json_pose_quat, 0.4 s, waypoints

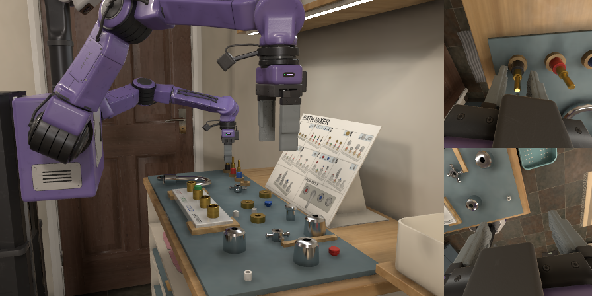R 466 -504 291, 0 0 -100, 0 -100 0, 94. L 597 402 70, 0 0 -100, -19 -98 0, 33. Base. Camera 226 -1140 395, 22 96 -17, 98 -22 -1
{"right": {"position": [0.466, -0.504, 0.291], "rotation": [0.000, 1.000, 0.000, 0.000], "gripper": 0.094}, "left": {"position": [0.597, 0.402, 0.070], "rotation": [0.000, 0.996, -0.093, -0.002], "gripper": 0.033}, "base": [0.000, 0.000, 0.000]}

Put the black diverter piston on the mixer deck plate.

{"left": {"position": [0.597, 0.402, 0.060], "rotation": [0.000, 0.996, -0.093, 0.000]}}
